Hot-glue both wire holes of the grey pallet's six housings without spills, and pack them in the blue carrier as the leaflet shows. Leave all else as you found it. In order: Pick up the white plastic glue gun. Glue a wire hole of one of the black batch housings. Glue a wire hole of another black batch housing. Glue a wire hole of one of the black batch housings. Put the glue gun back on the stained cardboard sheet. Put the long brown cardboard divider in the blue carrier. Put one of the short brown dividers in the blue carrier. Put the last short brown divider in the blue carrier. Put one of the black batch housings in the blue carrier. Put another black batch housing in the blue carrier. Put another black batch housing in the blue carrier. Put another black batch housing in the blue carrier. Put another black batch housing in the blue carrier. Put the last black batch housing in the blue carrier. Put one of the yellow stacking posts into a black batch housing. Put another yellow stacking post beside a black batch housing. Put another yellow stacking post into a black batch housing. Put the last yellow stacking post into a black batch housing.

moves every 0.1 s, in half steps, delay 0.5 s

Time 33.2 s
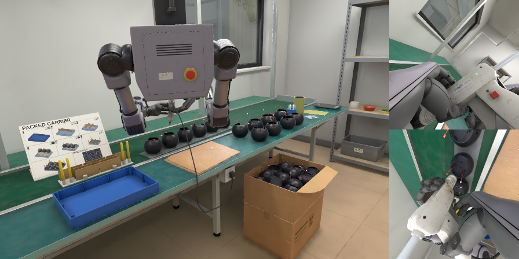C517 R465573631405479476480598496074t515502624i525591625m505591625r485590622l463591608e527583564 L462586647599511496495508400039t515483625i523429625m505429625r488434622l468435609e427582544

hold
R508520497498496498500t500504500i500495500m500497500r500498500l501494501 L506520496
R516542493498492496500t500506500i499493500m500495500r500496500l502492501 L515544491
R519552489t500506500i499493500m500495500r500496500 L519554487
R517552489t500501500i500498500m500495500r500496500l501496500 L515552487
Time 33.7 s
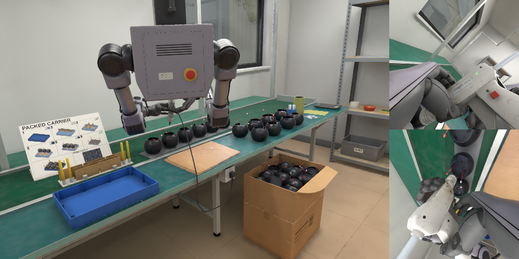C517 R464573631405479476479598496074t515502624i525591625m505591625r485590622l463591608e527583564 L461586646599512496495508400039t515483625i523429625m505429625r488434622l468435609e427582544

R506544492m500495500r500495500l501496500 L504542492
R494538494t500504500i500498500m500500501r500494500l500498500 L494534496
R488526493t500510500i500496500m500501500 L488526495m500512496r499505499l500502500
R490518493t500512501i500495501m500500499 L491516491
R496510496i500494500m500497499r500499500 L496508494
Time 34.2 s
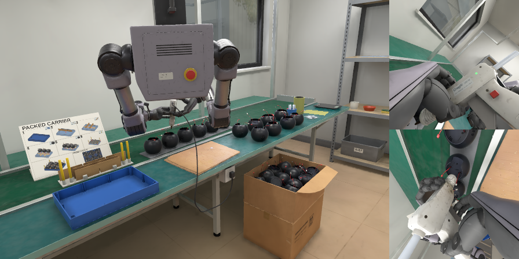C517 R467581629406480473481598495066t515505624i524586625m505587625r486587622l464583610e529584563 L464594644599511495495507400038t516483625i523429625m505429625r488434622l468435609e428583542

Rt501509500r500499500
Lr499506498l500501500
R500500500t501509500
hold
Lm500512497r499505499
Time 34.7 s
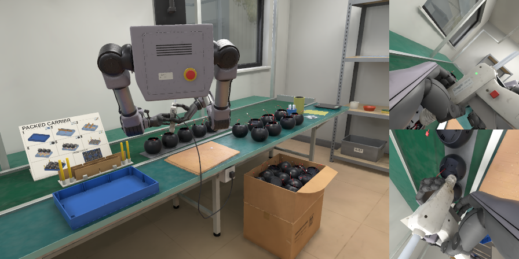C517 R466590627406480473481598495065t515506624i524586625m505586625r486580622l465580610e528586559 L463603642599512496495507400038t516483625i523429625m505429625r488434622l468436609e426583541

hold
L498496500
R500498500 Lr499506498
hold
hold
